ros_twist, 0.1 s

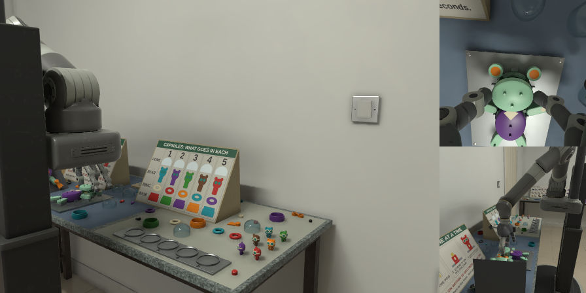R 318 447 62, 0 0 -100, 10 -99 0, 63, tips 0 -44 176, 30 111 167, 0 42 178, -30 111 167. Base. Camera -376 -929 441, 73 67 -15, 67 -74 1

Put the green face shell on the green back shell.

twist: {linear: {x: -0.001, y: -0.005, z: -0.014}, angular: {x: 0.00, y: 0.00, z: 0.00}}
gripper: {position: 0.049}
thumb: {thumb_x: 0.000, thumb_y: 0.000, thumb_z: 0.000}
index: {index_x: 0.000, index_y: 0.000, index_z: 0.000}
middle: {middle_x: 0.000, middle_y: 0.000, middle_z: 0.000}
ring: {ring_x: 0.000, ring_y: 0.000, ring_z: 0.000}
cmd_vel: {linear: {x: 0.000, y: 0.000}, angular: {z: 0.00}}
